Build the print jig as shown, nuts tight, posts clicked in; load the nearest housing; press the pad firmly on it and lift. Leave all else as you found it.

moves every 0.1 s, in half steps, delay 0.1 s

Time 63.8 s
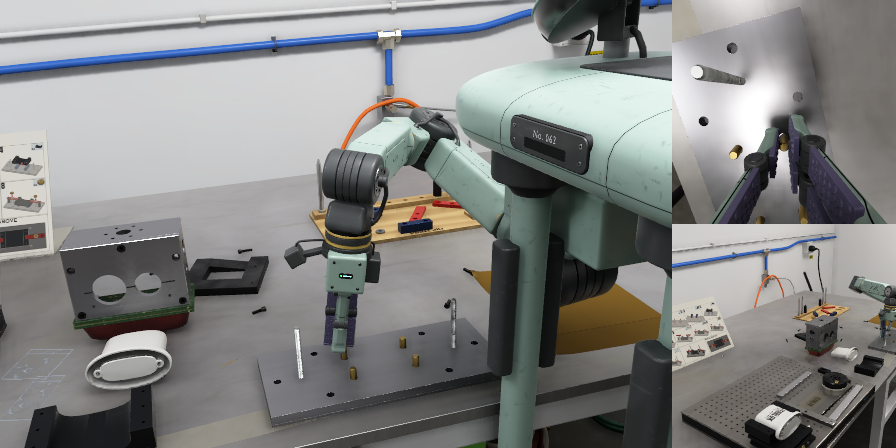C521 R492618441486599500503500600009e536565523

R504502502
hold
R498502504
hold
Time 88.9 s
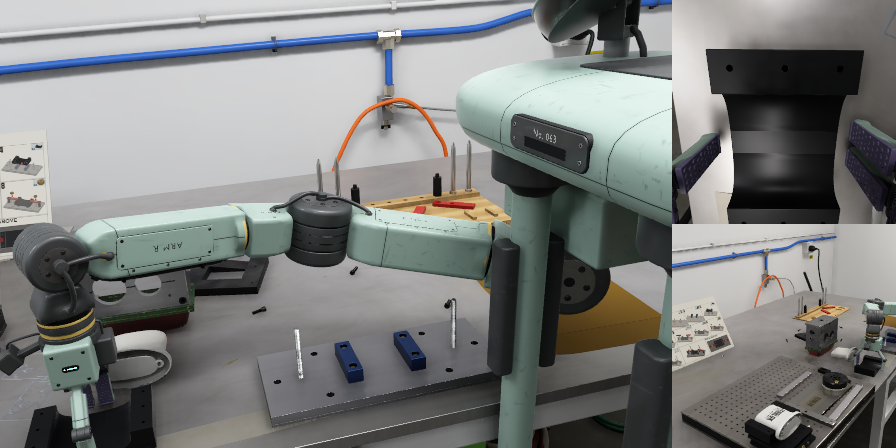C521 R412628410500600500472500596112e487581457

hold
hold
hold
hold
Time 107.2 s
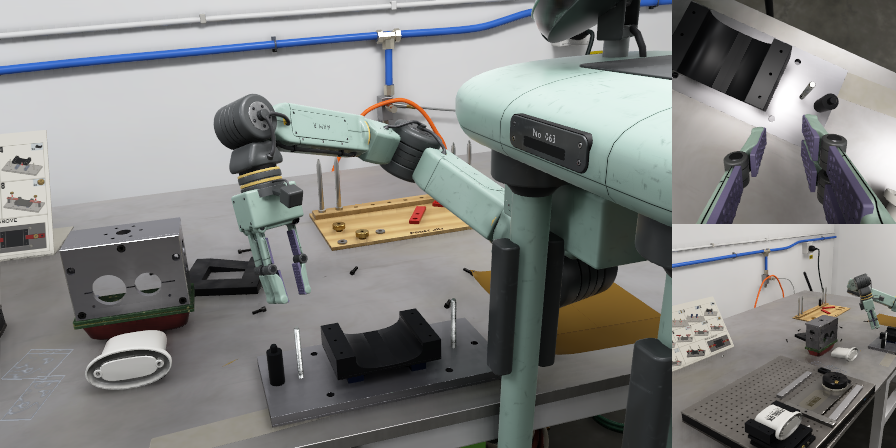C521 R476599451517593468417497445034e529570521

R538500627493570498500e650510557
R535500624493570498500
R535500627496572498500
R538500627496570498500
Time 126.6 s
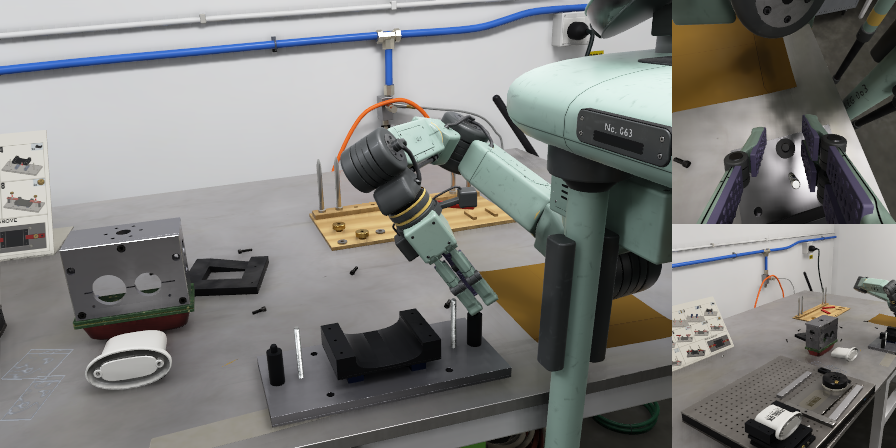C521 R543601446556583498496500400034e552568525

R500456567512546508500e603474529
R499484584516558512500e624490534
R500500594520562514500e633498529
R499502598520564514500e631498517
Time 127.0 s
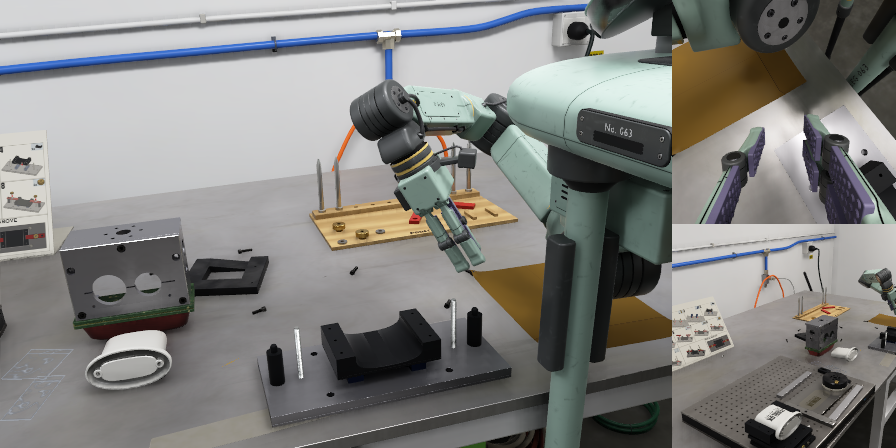C521 R543593461547587488462508408037e571562530

R497502596520564514500e624498507
R497500596520564514500e618500500
R500500594522562515500e604500490
R497500596522564515500e599498484
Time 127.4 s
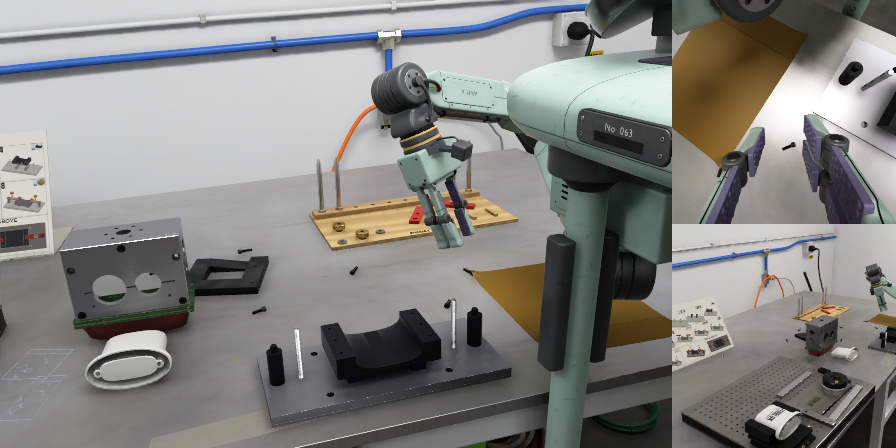C521 R542594481531593482424513436037e597563532

R497502596522564515500e589496480
R499502598522564515500e581496476
R499500595522562515500e571494474
R497500596522564515500e562492474
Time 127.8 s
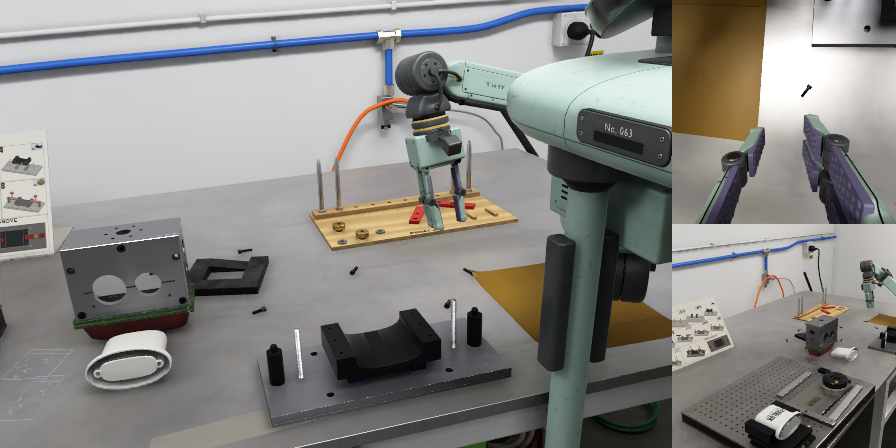C521 R542594501513598486403510479037e616562528

R499500595520562514500e551490473
R497502599519560512500e542490476
R497512605515544508500
R499522613510526502500
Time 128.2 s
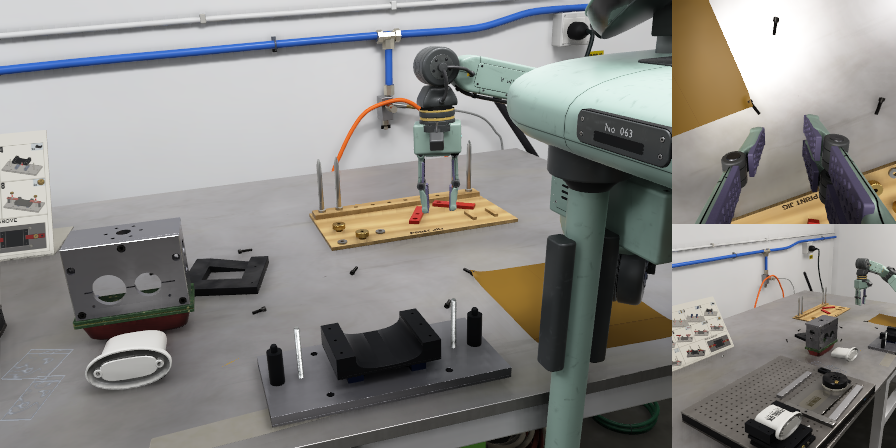C521 R542594521500600496403501523037e627561523

R499532619506510500500
R499536625
R498538627503500500500
R499538625
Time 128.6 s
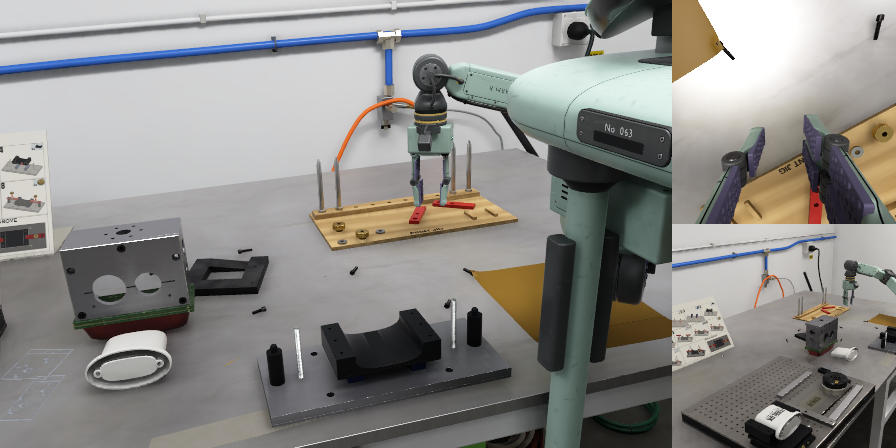C521 R542600546500600499405500531037e627565525

R500538626
R498538627
R497538626
R497540620
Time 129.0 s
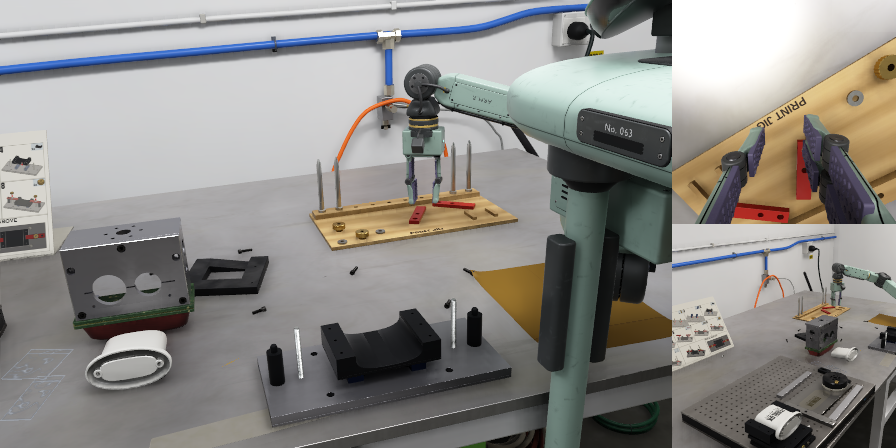C521 R543608572500600499405500531037e620571530

R498548603
R497550575
R496534541
hold
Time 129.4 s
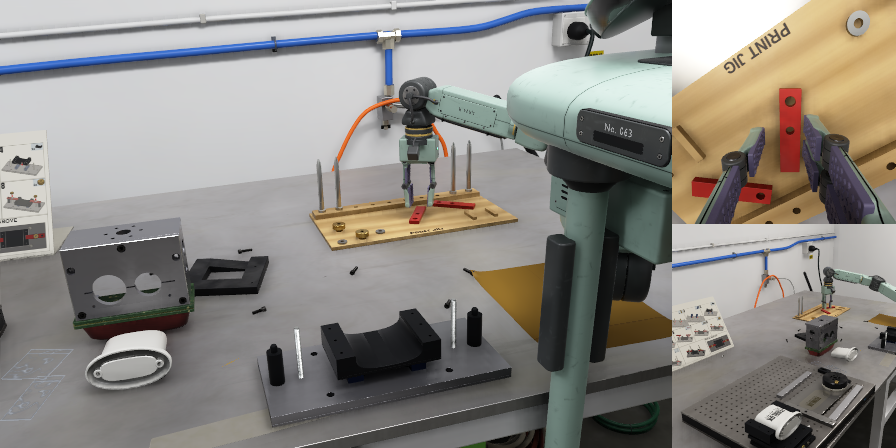C521 R543617592500600499405500531037e610576534

hold
hold
hold
hold
R497522505
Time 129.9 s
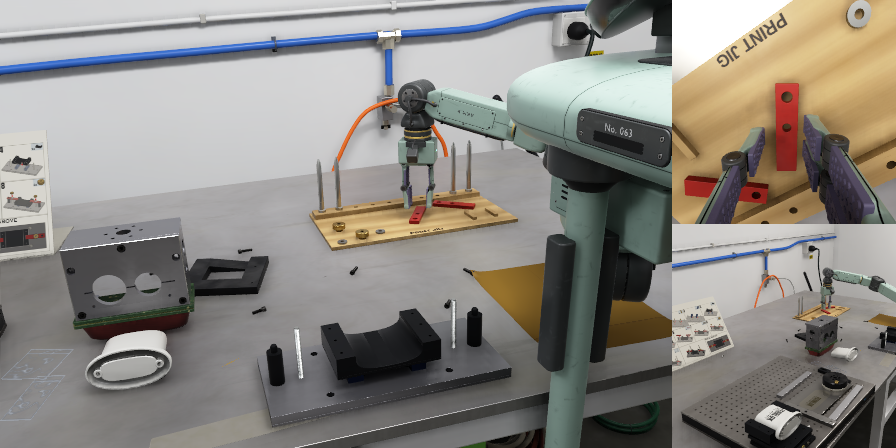C521 R543617592500600500405500531037e609577535

R495542507
R497538505
R499516501
R500502500
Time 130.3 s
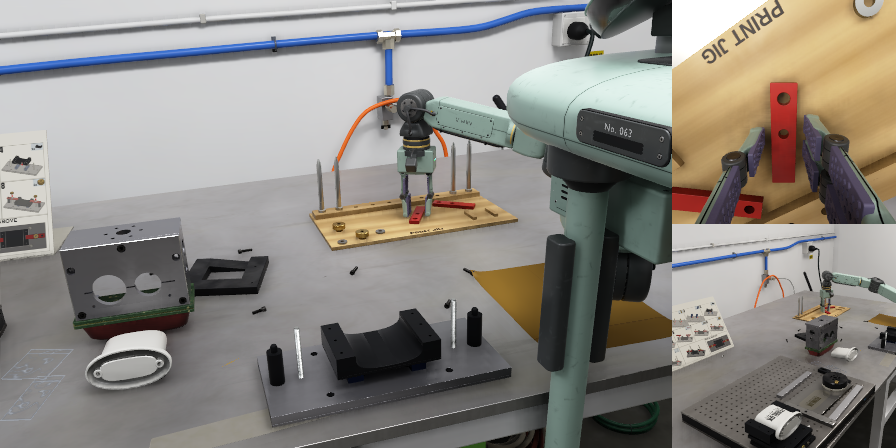C521 R542623593500600500405500531037e609580535

hold
R500500500500500500477
R500500500
hold
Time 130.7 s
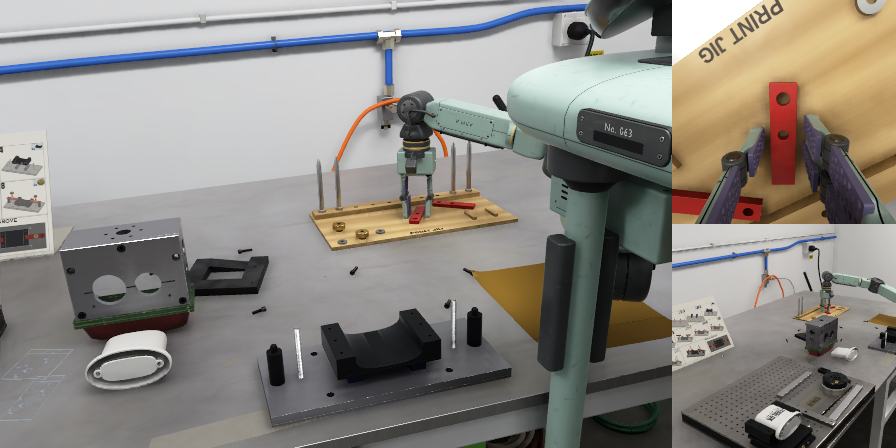C521 R542624593500600500405500531036e609580535

hold
hold
hold
hold
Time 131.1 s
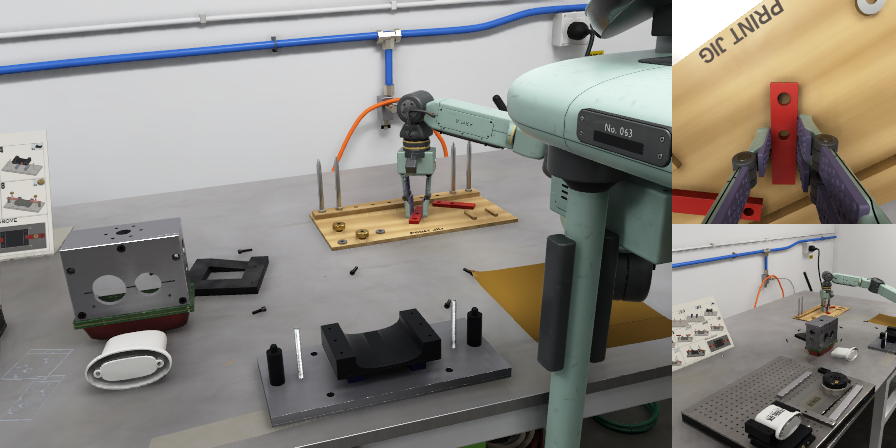C521 R542624593500600500405500531024e609580535

hold
hold
hold
R500484500
R500468494500498500500
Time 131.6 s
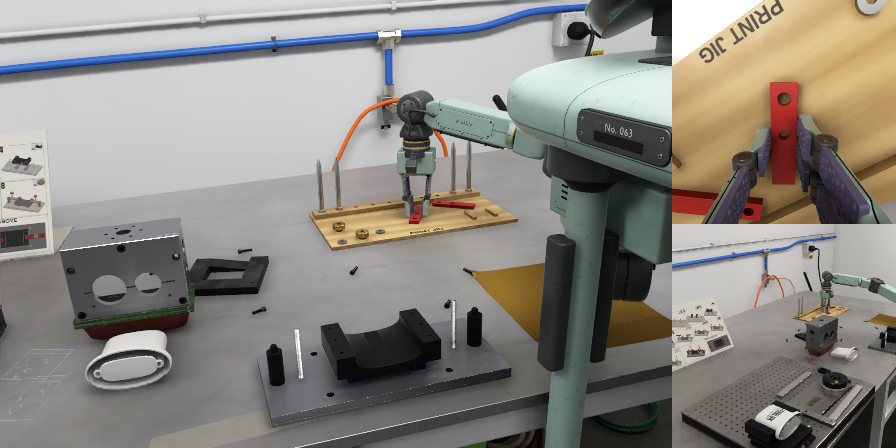C521 R542624593500600500405500531024e609580535

R498462464500484500500
R496466429500470500500
R493472399500458500500e549474480
R494476382500452500500e551458473
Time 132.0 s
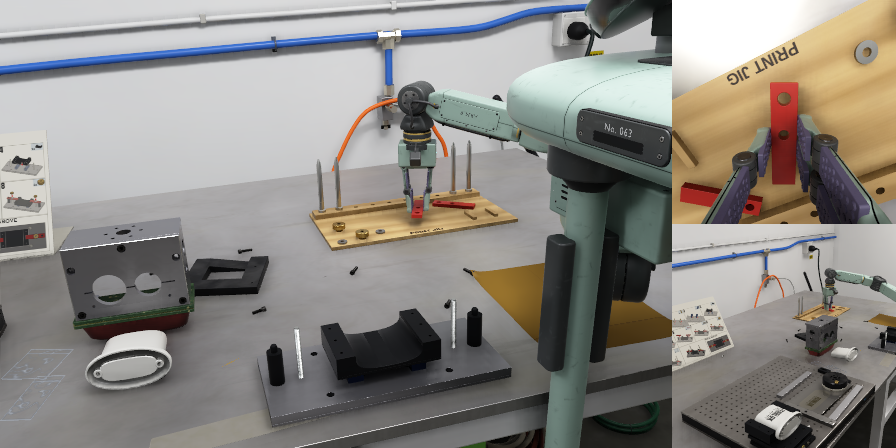C521 R541617583500600501401500517024e613577534

R493480372499448499500
R493480369497448500500
R492480373497448500500
R493480369497446500500
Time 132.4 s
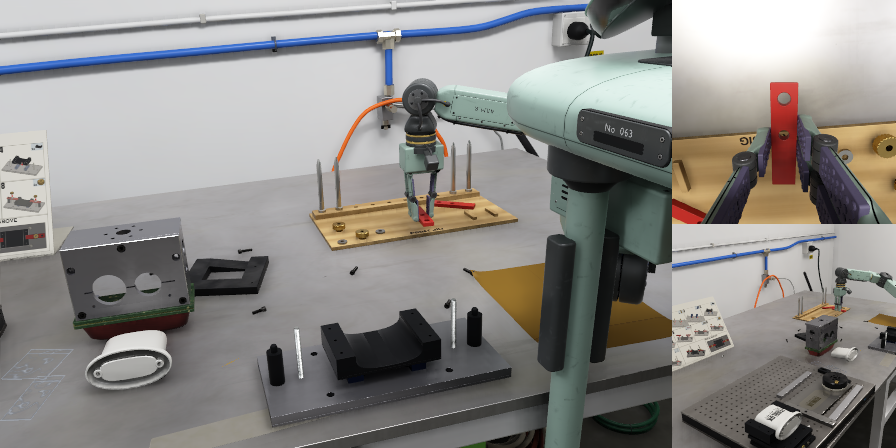C521 R540612558500600501402500481024e623571529

R493480372496446498500
R493482372496448498500
R493482372497448500500
R493482372497448500500
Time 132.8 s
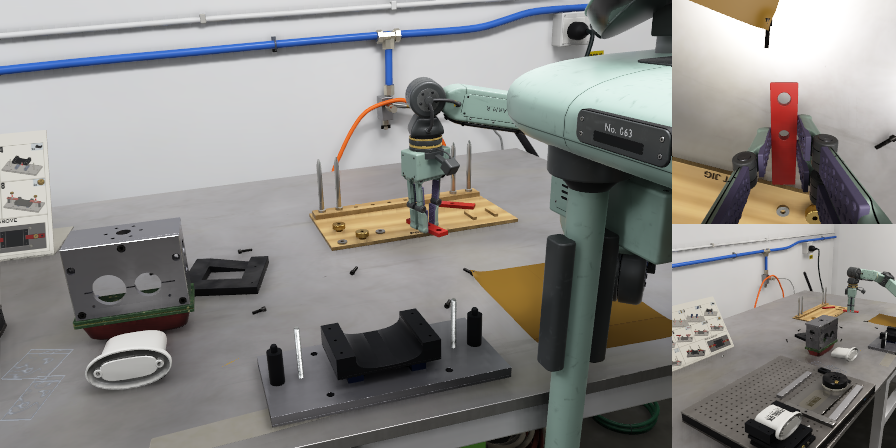C521 R538609531500600501416501446024e626570527

R493480372497446500500e477488504
R492480371499446499500
R492482371499448499500
R492482371497446500500
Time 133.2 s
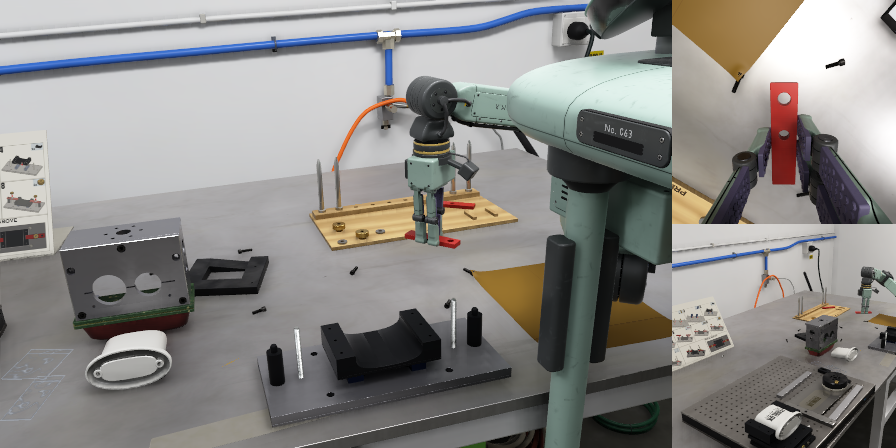C521 R537605505500600501442501418024e622567528

R492482373497448500500e433476512
R492482373497448500500e422468505
R493482372497448500500e400476508
R493482372497446500500
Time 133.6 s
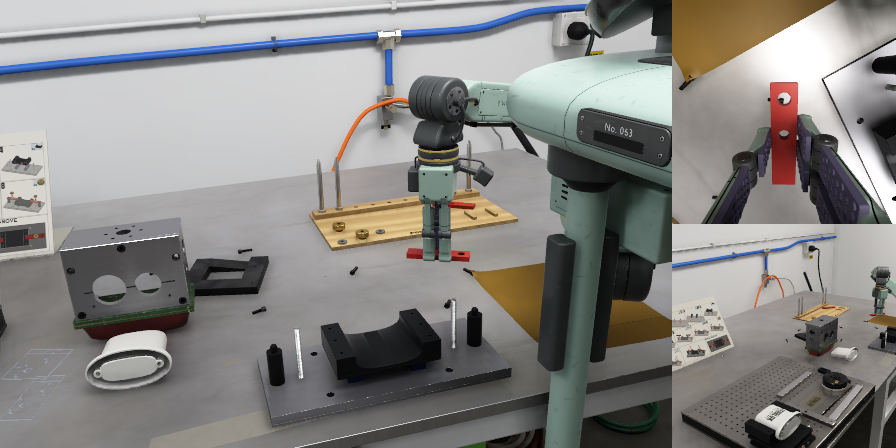C521 R535601478500600501477501403024e608562530

R492482373497448500500
R491484376497450500500
R494496385499458499500e371478476
R495508410497470500500e378508480
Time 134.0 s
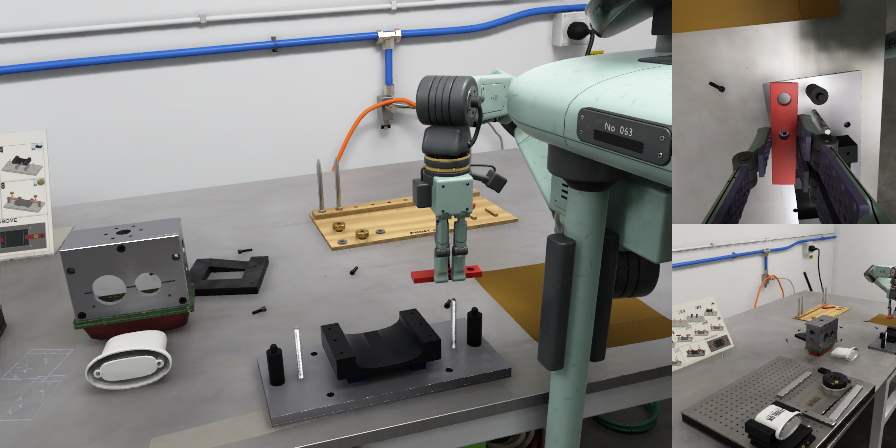C521 R534598453500600501513501401024e584554528

R497510446497484500500e417516488
R498504480497494500500e468510497
hold
hold
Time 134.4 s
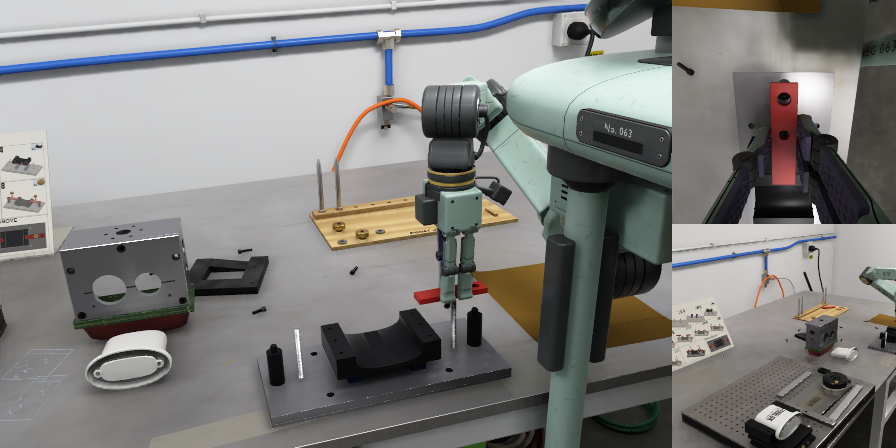C521 R533600443500600500523500403024e567555525

R500500500
R500502500
R501504501
R501508501
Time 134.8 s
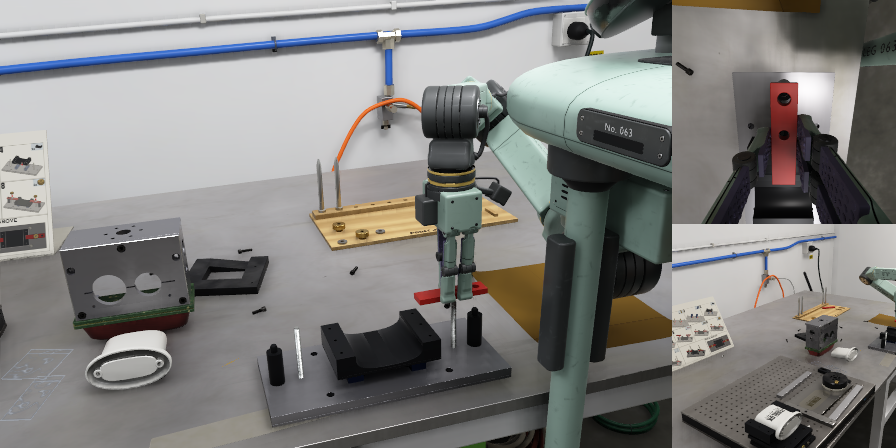C521 R533600443500600500523500403024e567556525

R500514500
R500522500
R500526500
R500526500
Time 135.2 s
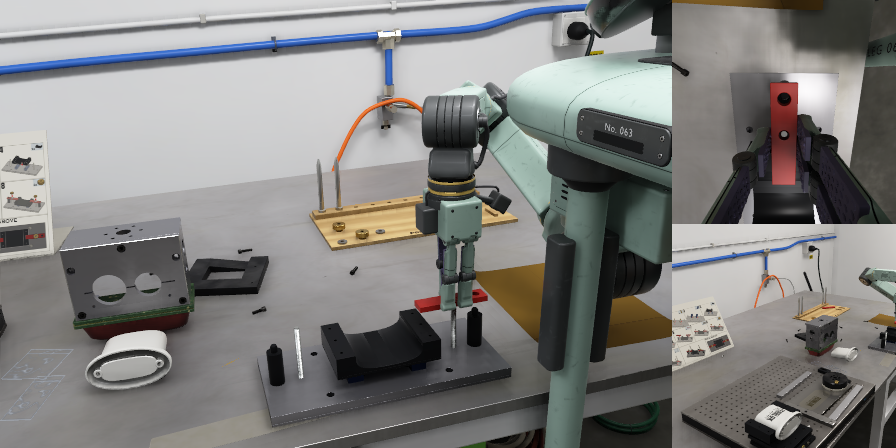C521 R533604443500600500523500403024e567557526

R500526500
R500524500
R501514499
hold
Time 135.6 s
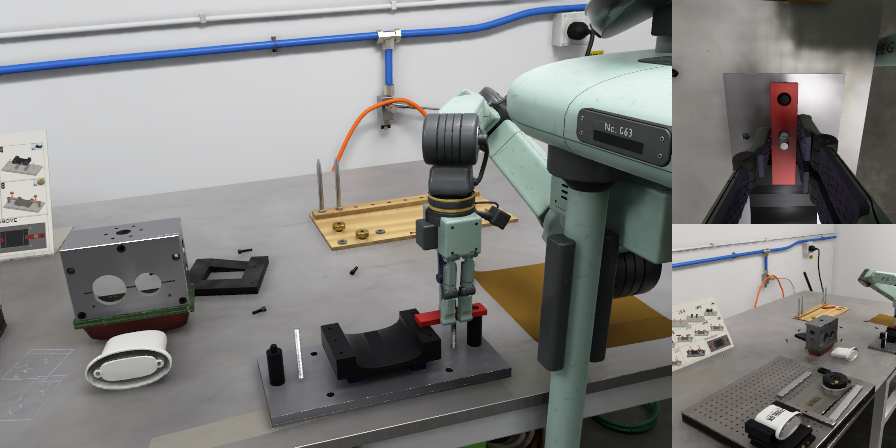C521 R534609443500600500523500403024e566559527

hold
hold
R499500501500500500512
hold
R500500500
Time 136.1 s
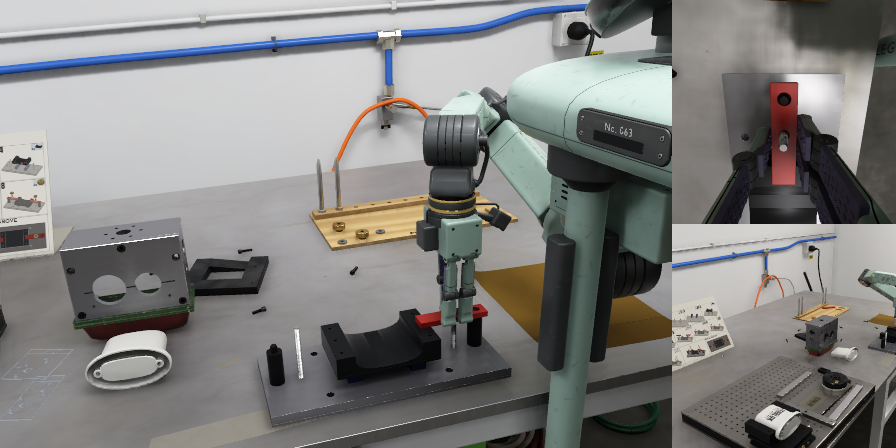C521 R534609443500600500523500403025e566559527

hold
hold
hold
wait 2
R500484500
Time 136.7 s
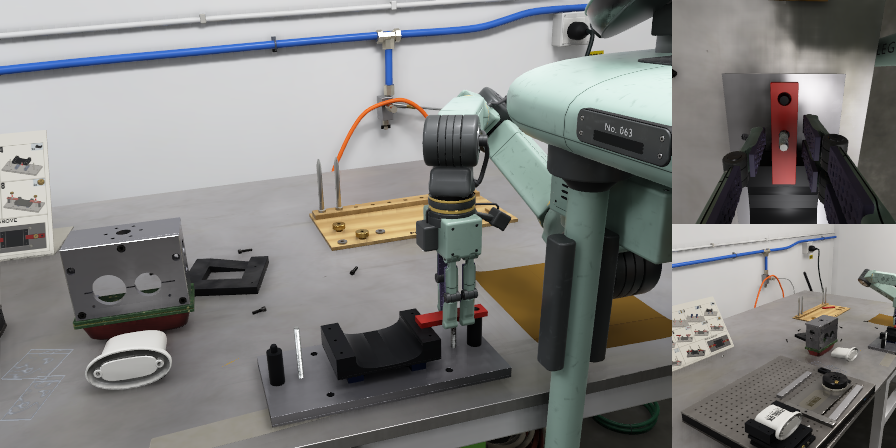C521 R534609443500600500523500403036e566559527

R500464503500502500500
R503450516500518500500e533480498
R507450534500536500500e559478503
R511466552500554500500e582486510
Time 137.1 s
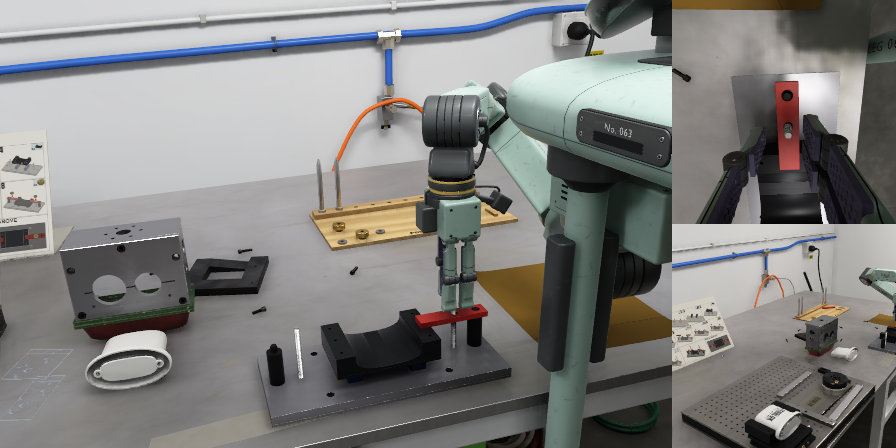C521 R534602445500600500515500401036e569557527

R512486562500566500500e594494512
R513500566501572499500e600498507
R513500566501572499500e599498503
R513500566500570500500e597498494
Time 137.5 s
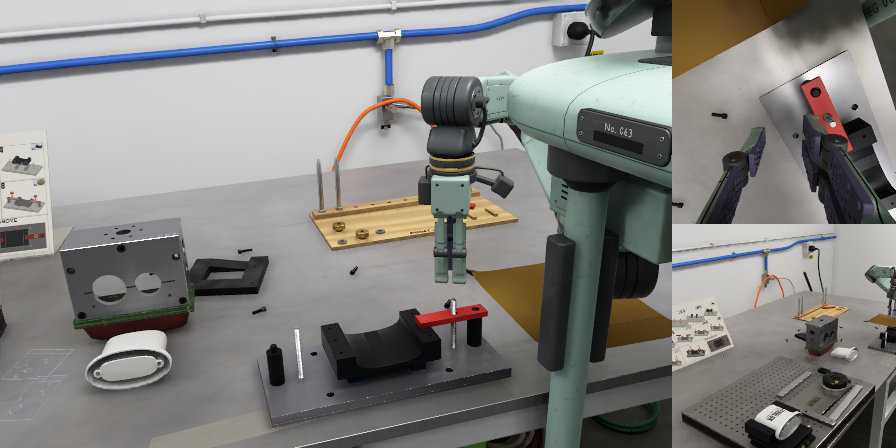C521 R537599458500600500468500405036e588555529

R513500566500570500500
R513502566500570500500
R513500566501572499500
R513500566501572499500
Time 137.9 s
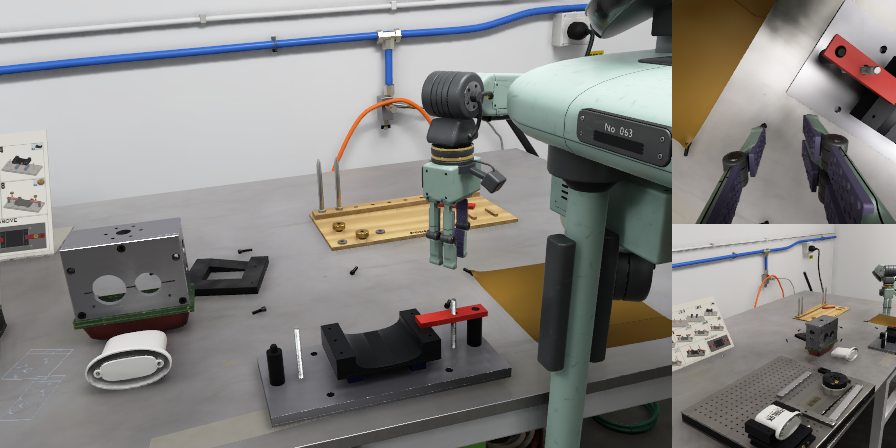C521 R539599472500600499425499434036e608556527

R513500566501570499500e563502481
R513500566501570501500e553514487
R513500566501570501500
R513500566501572499500
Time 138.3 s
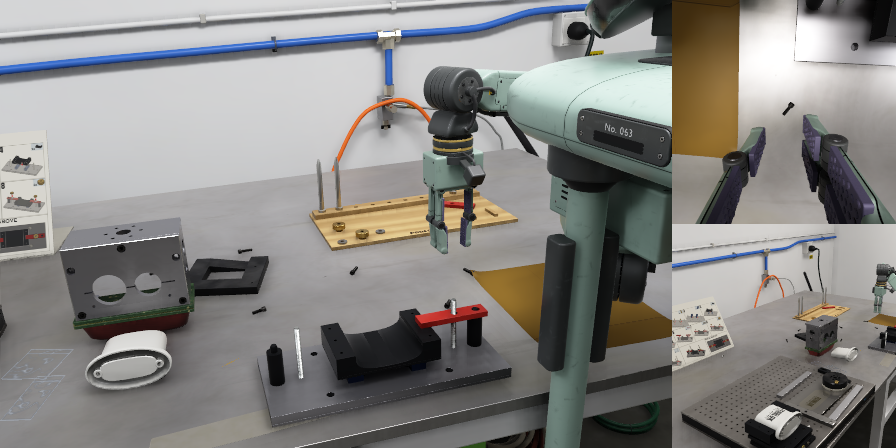C521 R542599486500600499402499479036e621557523

R513498566501572499500
R513500569501572499500e535506485
R513500566501570501500e529512490
R513500566501570501500
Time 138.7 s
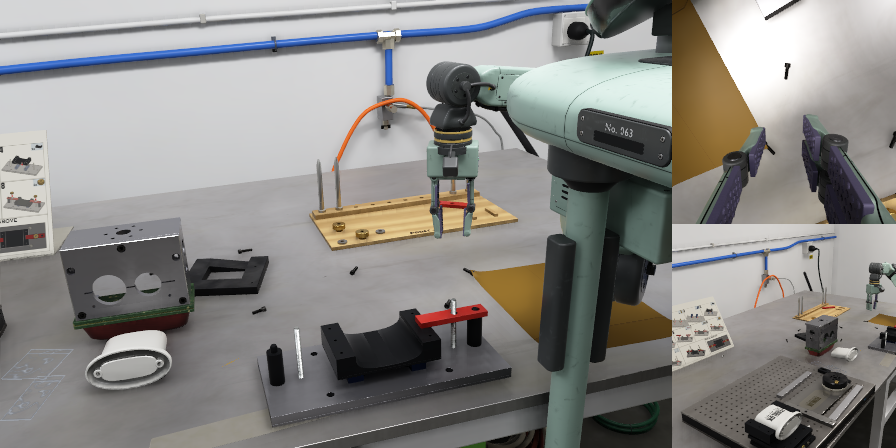C521 R545599500500600499405500531036e631556518

R515500565501570499500e524496482
R513500566501570499500e515506492
R512500567500570500500e515498490
R515500567500572500500e513500491
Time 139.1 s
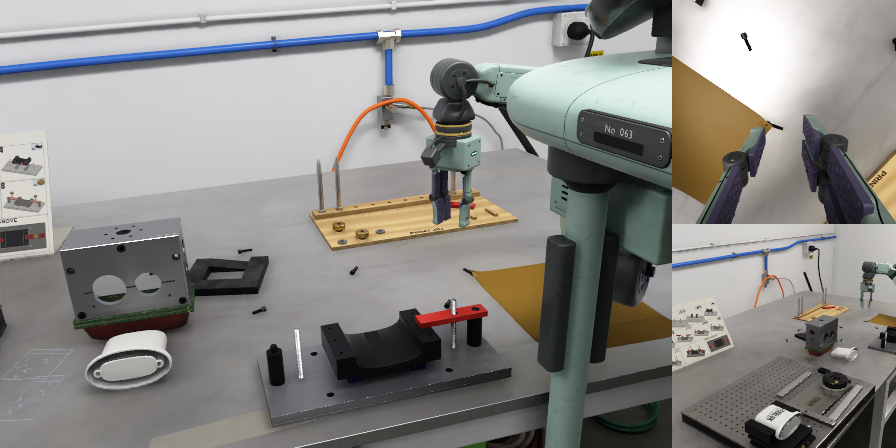C521 R548599514500600499432500574036e636557515

R515500565503572500500e509506498
R512500564503570500500
R512500567501570499500e503498497
R513500566500570500500e500506503
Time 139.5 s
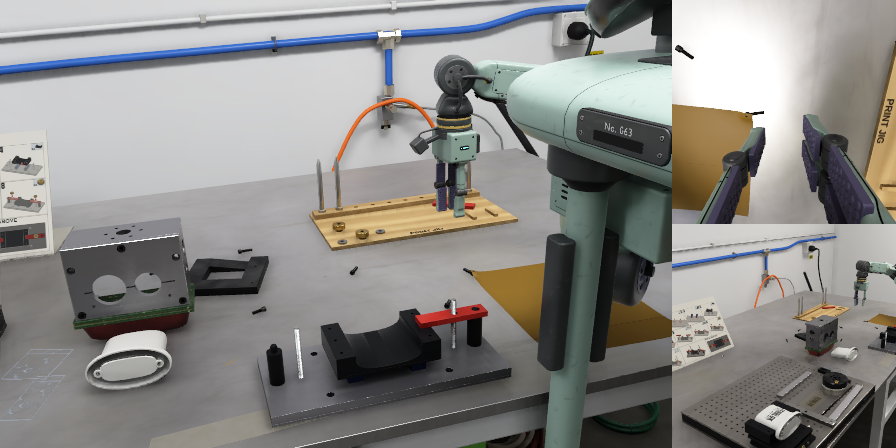C521 R551599528500600500479500598036e638557514

R512500564500570500500
R513502566503572500500e498504504
R513504569503568500500e495516512
R518514589500544500500e492524521
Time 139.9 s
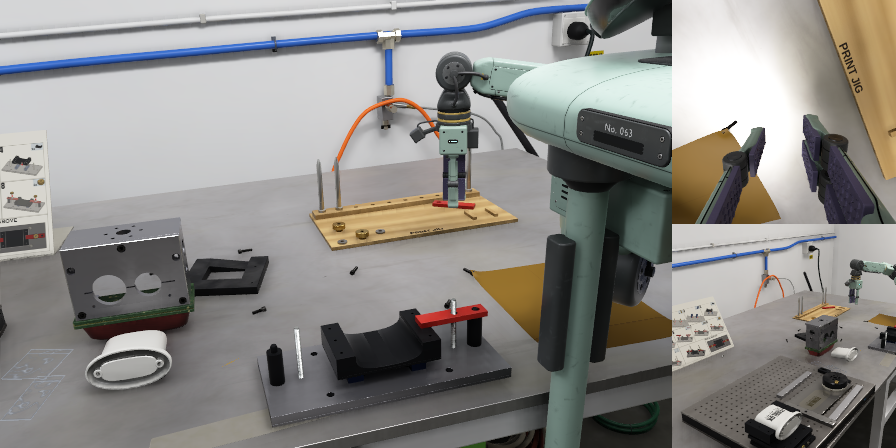C521 R554599542500600500530500595036e638557514

R522522612500518500500e486524523
R525528625
R525530630
R525532633e463520530
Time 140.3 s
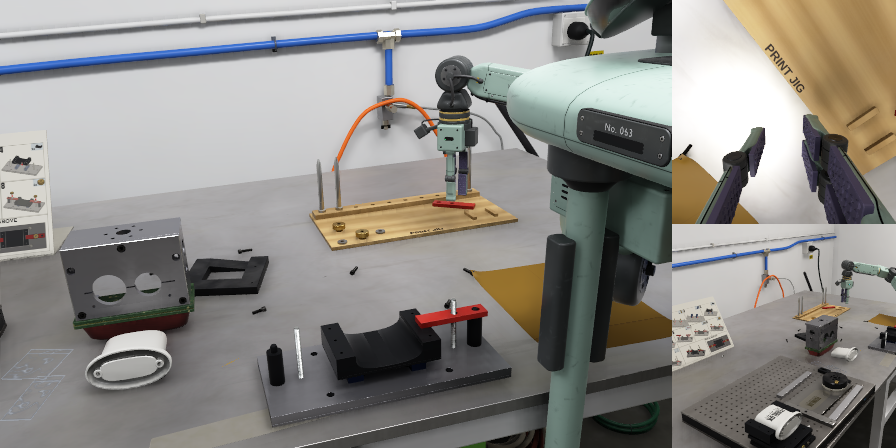C521 R558603565500600499543501590036e635562519

R525534630e457518530
R526534632e447520534
R524534626
R521540610
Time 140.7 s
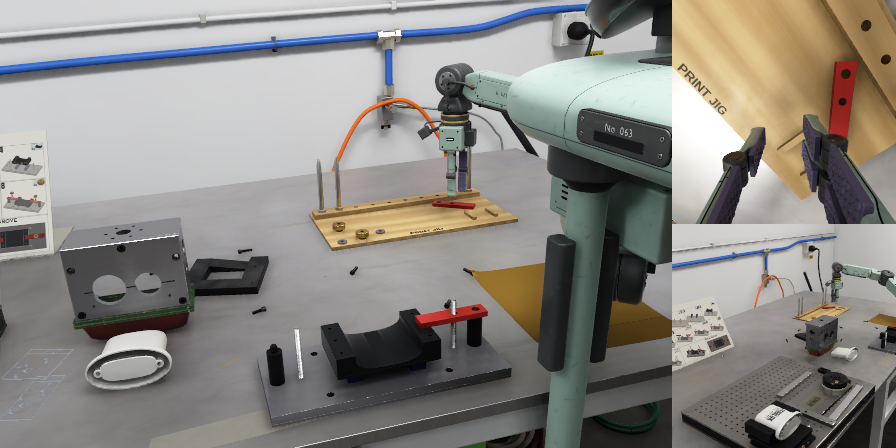C521 R564610592500600498543502590036e625567526

R515546583
R507532544
hold
hold
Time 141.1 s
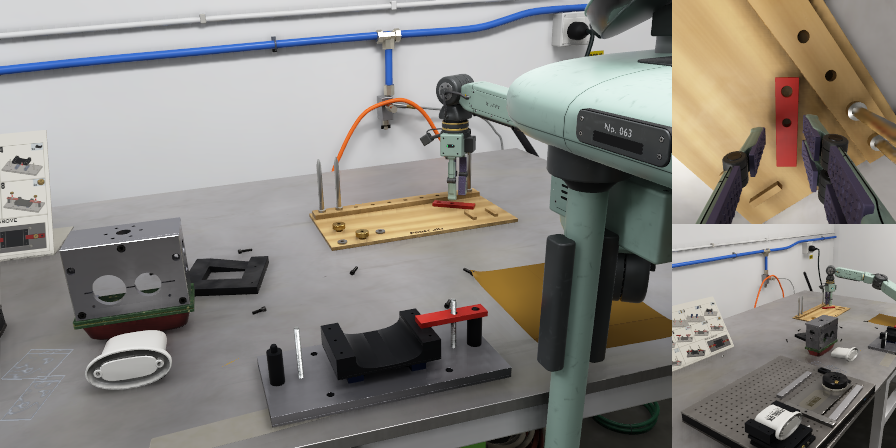C521 R567618607500600499543501590036e615573532

hold
R499500501501500499500
hold
R499512501
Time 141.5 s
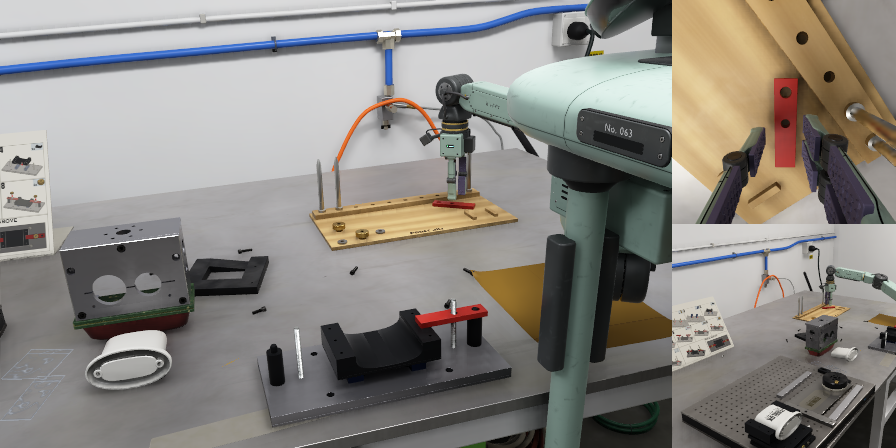C521 R567617607500600500543500590036e615573532

R497534503
R498540504
R500524503
R500506500
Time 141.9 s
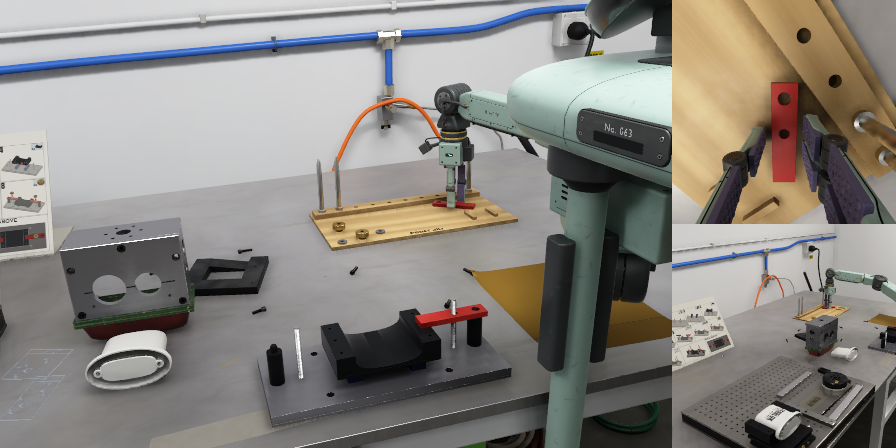C521 R567623607500600500543500590036e616575533

hold
hold
R500502500500500500478
R500500500
hold
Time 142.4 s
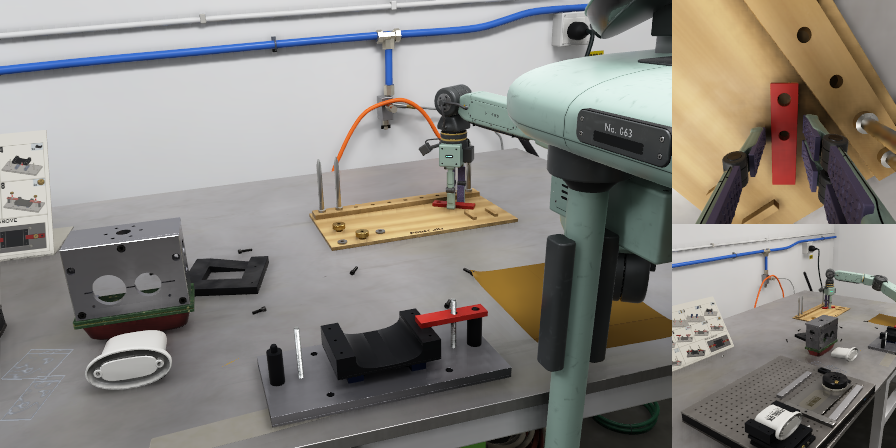C521 R566624607500600500543500590035e616576533

hold
hold
hold
hold
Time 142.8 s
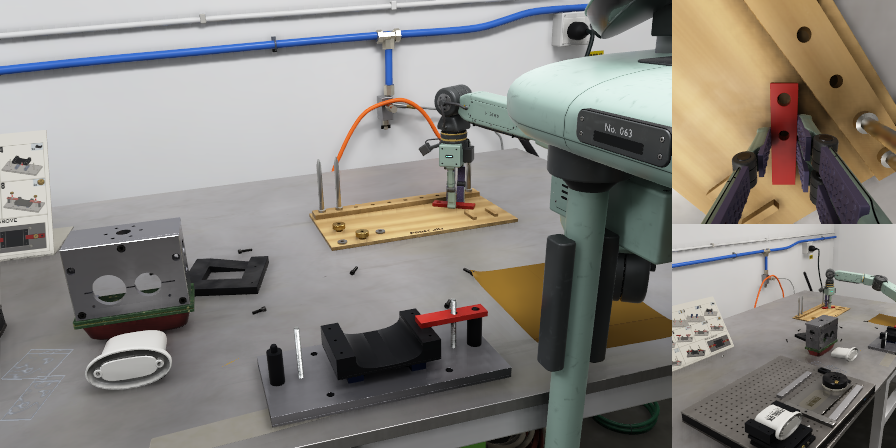C521 R567624607500600500543500590024e616576533

hold
hold
hold
R500484500
R497468494
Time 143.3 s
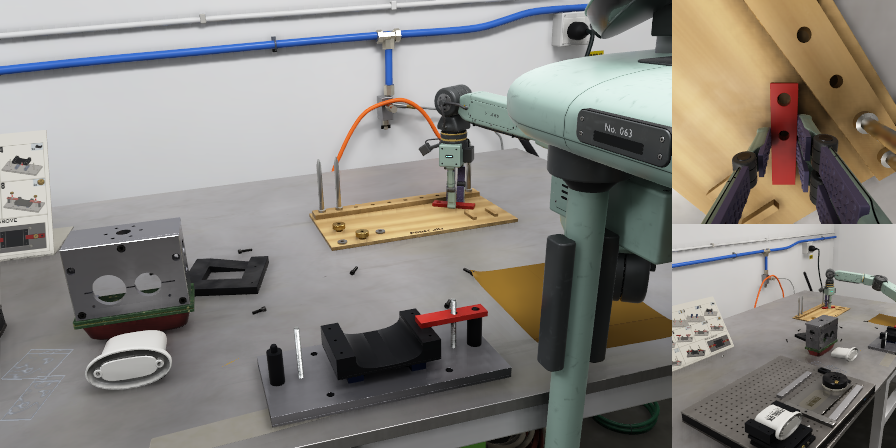C521 R567624607500600500543500590024e616576533

R483462466500496500500
R467466433500492500500
R452474404500490500500
R445480388499488501500
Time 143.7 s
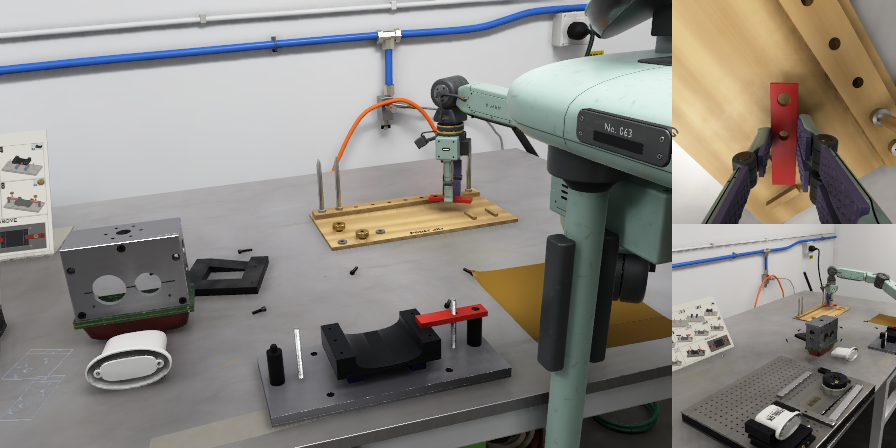C521 R562617598500600501540499592024e619572531

R443484382497486500500
R443484382497486500500
R441484383497488500500
R440484379499488501500
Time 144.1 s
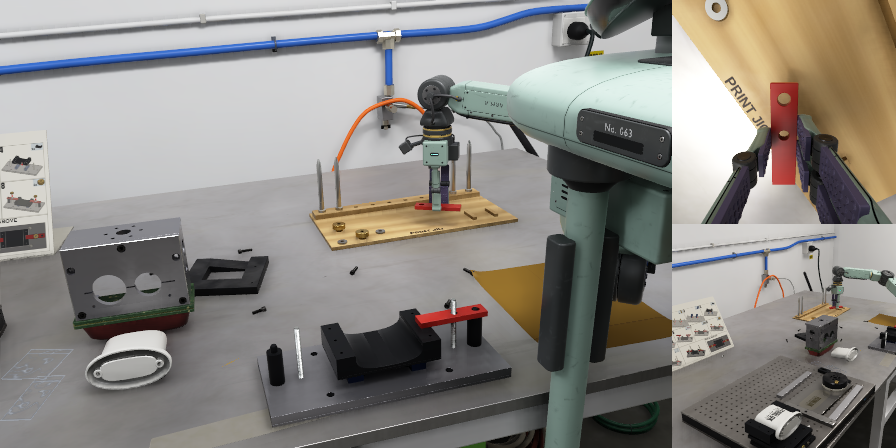C521 R550613574500600501531499595024e625567527

R440484379499486501500
R440484379497486500500
R441484383497488500500
R442486381497488500500
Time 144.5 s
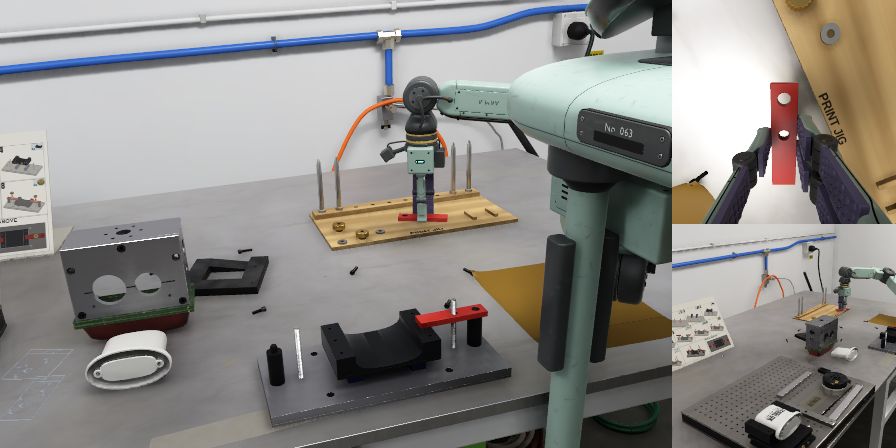C521 R538610549501600501522499598024e624563525

R439484378499486501500e459502518
R440484379499486501500e446512524
R439486380499486501500
R442486381497486500500e430484512
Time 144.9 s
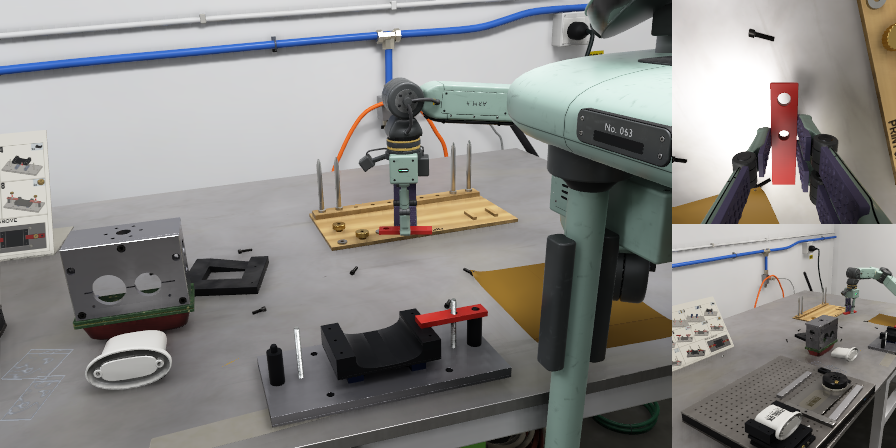C521 R526607525500600501513499599024e616561528

R442484381497486500500e417500518
R440484382499488501500e407498513
R441486383499488501500e399496507
R441484383499488501500e389500502
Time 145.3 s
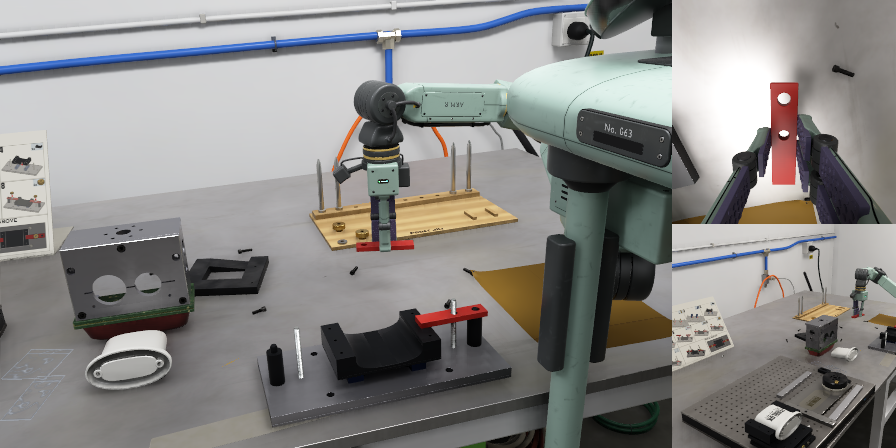C521 R513604500500600501503499600024e599559530

R440486379499486501500e384492491
R440486379500486500500e376494482
R443484382500486500500e377498473
R441486383499486501500e382492461
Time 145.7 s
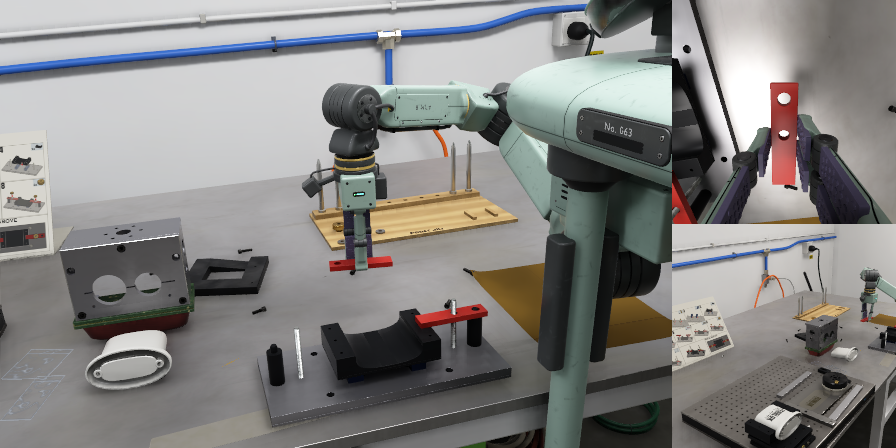C521 R501601475500600501493499600024e575558528

R441486386499488501500e381502454
R443486385499488501500e380506444
R442486381499486501500e389496430
R443488385499488501500e405484421
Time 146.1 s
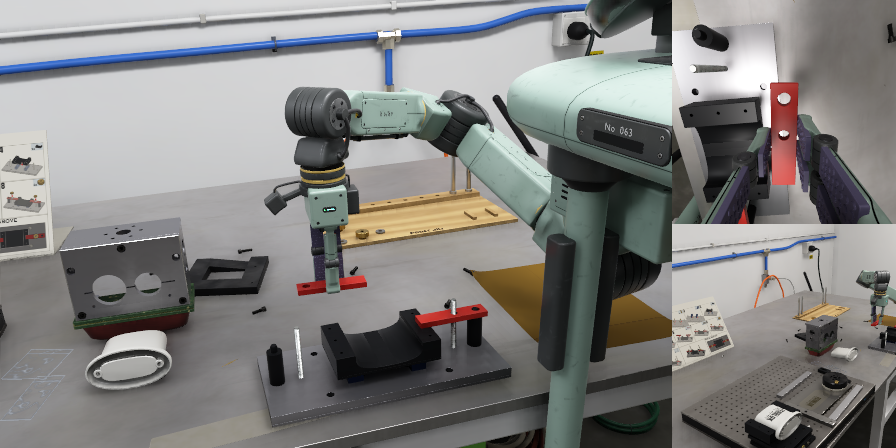C521 R489599451500600500484500599024e549558519

R449500398499490501500
R458512417499492501500e434508441
R476512452e457516466
R491504484
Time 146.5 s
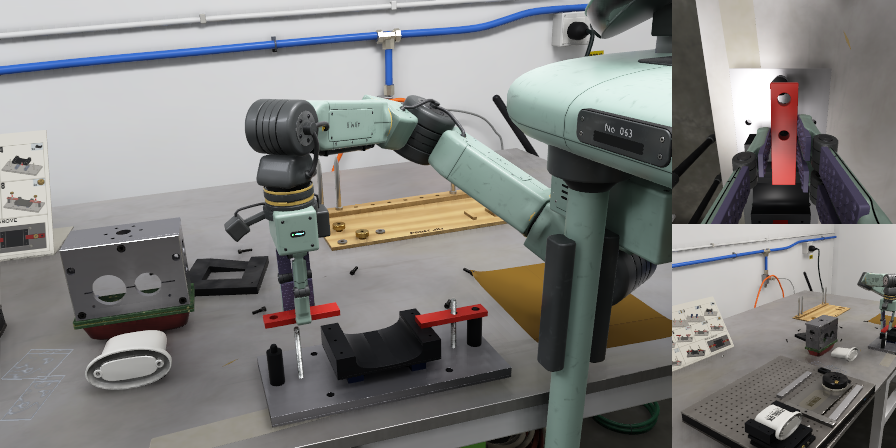C521 R479599431501600500477500597024e532557504

hold
hold
hold
hold
R500500503
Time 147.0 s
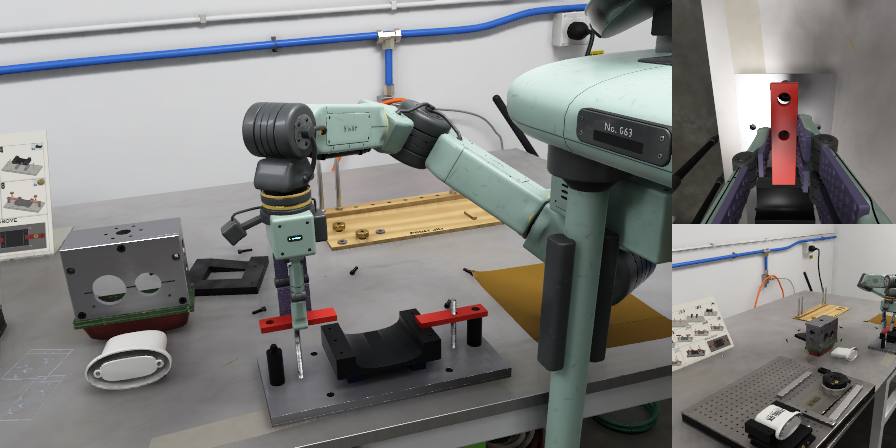C521 R479600430500600499477501597024e530558503

R501502504
R501504504
R501508501
R500514500
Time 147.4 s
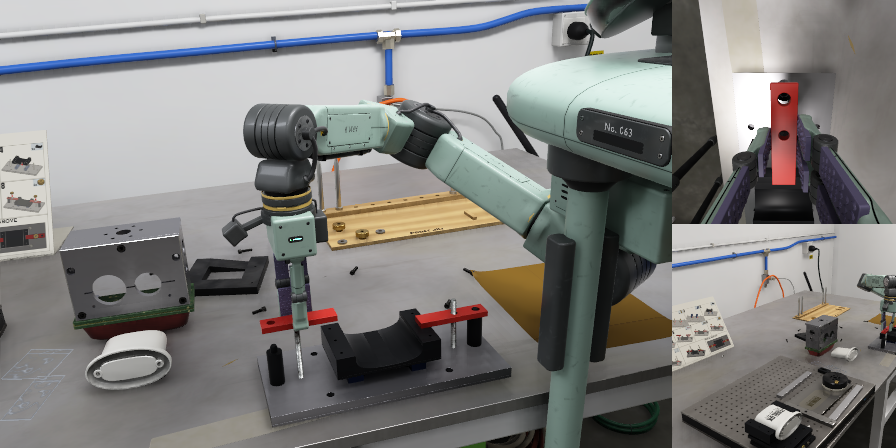C521 R479600431500600500477500597024e530558503

R500522500
R500526500
R500526500
R500526500
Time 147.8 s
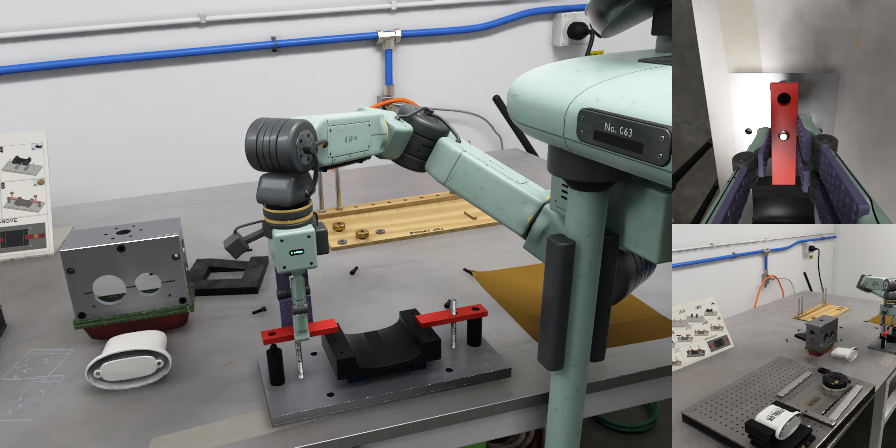C521 R479605431500600500477500597024e530560504

R500524500
R500514500
hold
R500500500
